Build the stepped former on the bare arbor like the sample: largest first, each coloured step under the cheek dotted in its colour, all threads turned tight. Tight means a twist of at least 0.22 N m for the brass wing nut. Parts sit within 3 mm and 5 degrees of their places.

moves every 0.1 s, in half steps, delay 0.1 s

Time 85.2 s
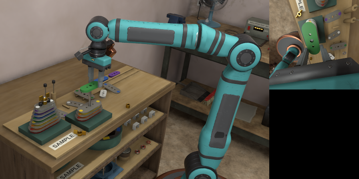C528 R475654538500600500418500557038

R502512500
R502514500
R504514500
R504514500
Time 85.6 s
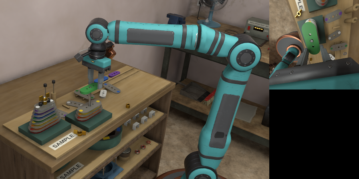C528 R475656538500600500418500557038

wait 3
R502498500
hold
hold
R502518500
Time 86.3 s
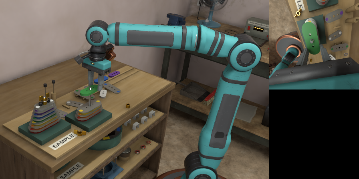C528 R475658538500600500418500557038

R502540502
R502566502
R502580500
R504574500
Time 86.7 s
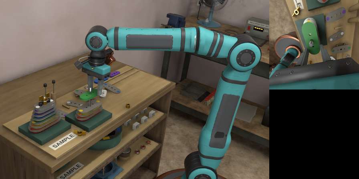C528 R475665539500600500418500557038

R504560500
R504536500
R502518500500500500510
R502506500500500500508
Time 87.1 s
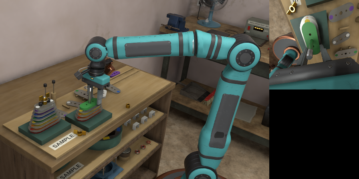C528 R475675538500600500418500557040

hold
hold
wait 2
R502476502
R500458506500494500512
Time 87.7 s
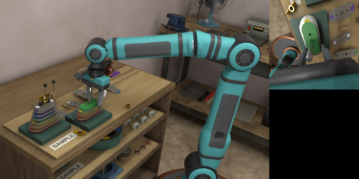C528 R475675538500600500418501557046

R493454520500476502500
R488468539500456500500
R481484555500438500500
R477494567500428500500
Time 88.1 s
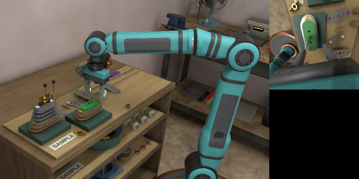C528 R473669542500600500411500545058

R475506571500424502500
R475516571500422502500
R475526571502422502500
R473530571502422500500
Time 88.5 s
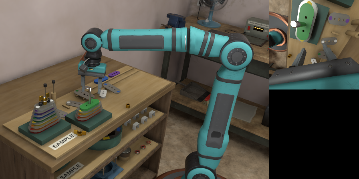C528 R469671553500600499400500504058

R476532573502422500500
R473532571500422500500
R476532573500422502500
R475532571500422502500
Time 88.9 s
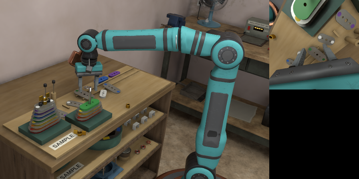C528 R464676565501600500408500461058

R477530567500426502500
R479528561500432502500
R482522549500444500500
R488516539502458500500
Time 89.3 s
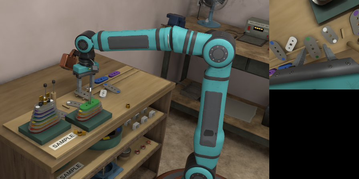C528 R460682576500600499431500427058

R495508522502476500500
hold
hold
hold
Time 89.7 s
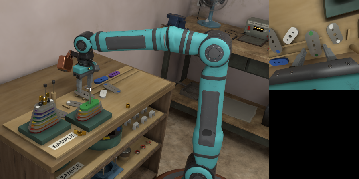C528 R459683580500600500443500418058

hold
R502514500
R502530502
R502540502500498500500
R502534500
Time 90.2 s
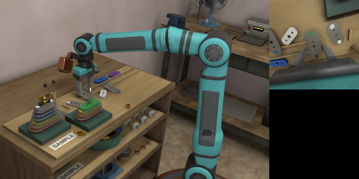C528 R459686580500600500442500418058

R502520500
hold
hold
R502498500500500500483
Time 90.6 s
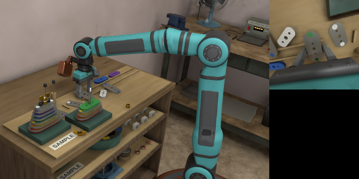C528 R459690580500600500443500418058

hold
hold
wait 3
R504478496500504502500
R506458490500510502500
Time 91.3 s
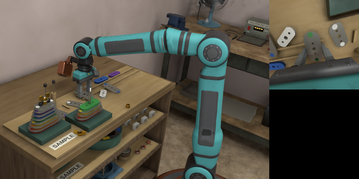C528 R459690580501600500443501418050

R511438473500526502500
R514426455500544500500
R517418437500558500500
R518412427500568500500
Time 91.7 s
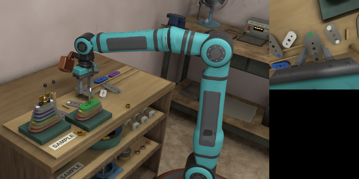C528 R460683576500600500434500425050

R522408423498572500500
R522408421498574500500
R522406421498574500500
R522408421500576500500
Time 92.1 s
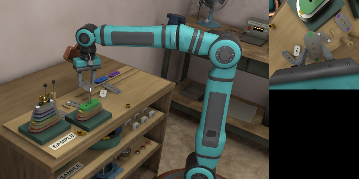C528 R463669564500600500410500456050

R522410421500576500500
R522418423500576500500
R522440423498574500500
R520466423498574500500
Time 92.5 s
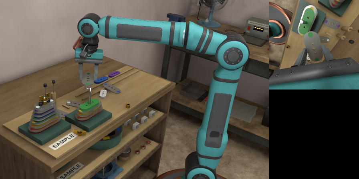C528 R466654552500600501400500497050

R520486427498570500500
R519496433498564500500
R517498443500554500500
R514500453500544498500
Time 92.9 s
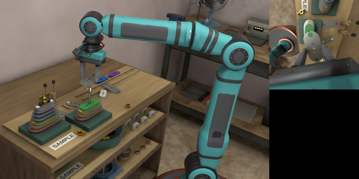C528 R469650540500600500407499536050

R510506465500532498500
R509512478498522500500
R507510488
hold
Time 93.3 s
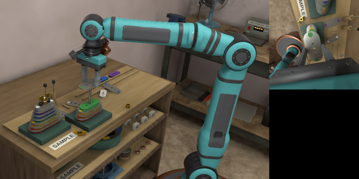C528 R470652533500600500416500555050

hold
R502498500500500500500
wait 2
R502502500
R502508500
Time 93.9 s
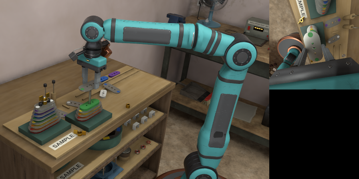C528 R470653532500600500418500557050

R502514500
R502516500
R504516500
R504516500
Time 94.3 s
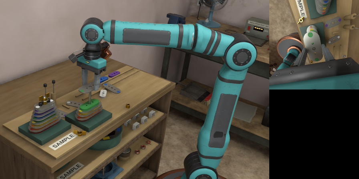C528 R470655532500600500418500557050

R504518500
R502516500
R502510500
hold
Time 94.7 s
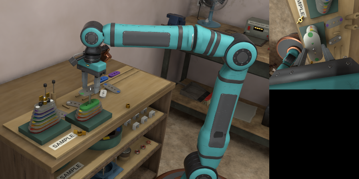C528 R470658532500600500418500557050

hold
hold
R504516502
R504534502
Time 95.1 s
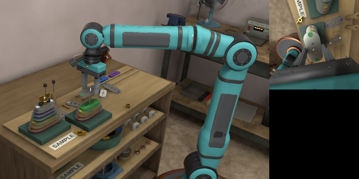C528 R470659532500600500418500557050

R504558502
R502568500
R502562500
R502550500
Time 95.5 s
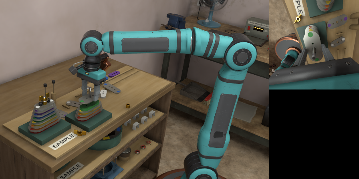C528 R470668532500600500418500557050

R504530500
R504514500500500500510
R502504500500500500508
hold
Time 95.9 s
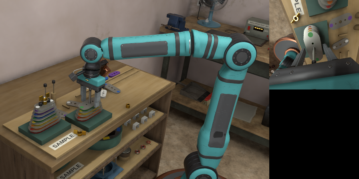C528 R471673532500600500418500557060

hold
hold
hold
R504478500
R504456500500500500460
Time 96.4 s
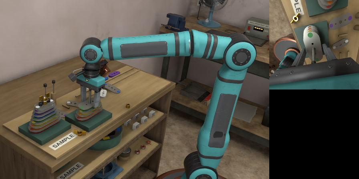C528 R470674532500600500418500557058

R504420500500500500460
R504398506500500500474
R503390528
R505404556500502500500
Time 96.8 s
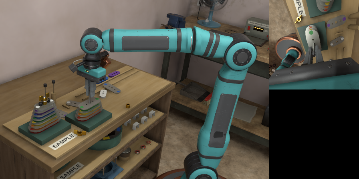C528 R470662533500600500418500557011

R507446596
R506488628502504502500
R509530644502504502500
R509550646502506502500
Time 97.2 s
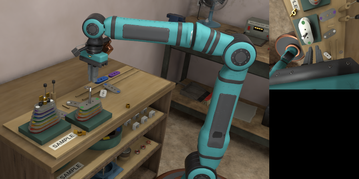C528 R471654547500600500418501558010

R511556648
R511558650500504500500
R511558650502504500500
R511558650502504500500
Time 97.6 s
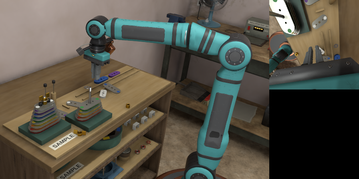C528 R472663571500600499420500560010

R511558648502506500500
R511558650
R511558650502504500500
R511556648502504500500
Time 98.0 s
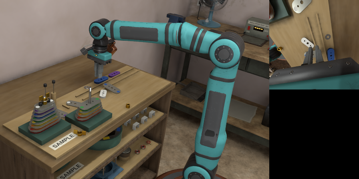C528 R474672595500600499421500562010

R509554638502504500500
R508548626502504500500
R509540602
R508530576502502500500
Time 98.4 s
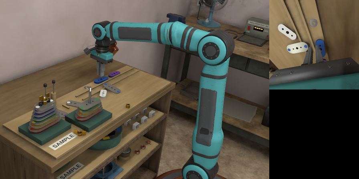C528 R475681617500600499423501563010

R506516544
hold
hold
hold
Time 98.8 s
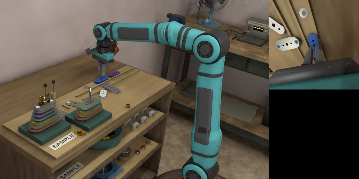C528 R475684624500600500423500564010

hold
R502514500
R502530500
R502538500
R502534498
